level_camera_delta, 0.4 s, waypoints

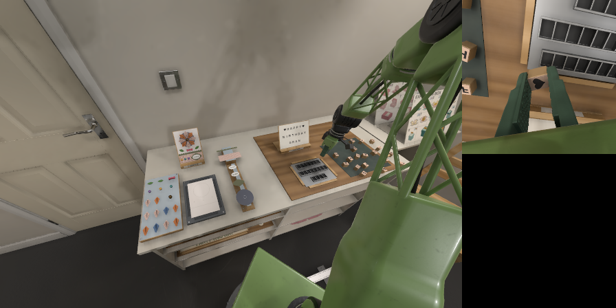R 505 614 576, 0 100 0, -75 0 -66, 23. Base. Camera 687, 0 73 69, 100 0 0

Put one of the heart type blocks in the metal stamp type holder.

R420500473501421501477 B500500500
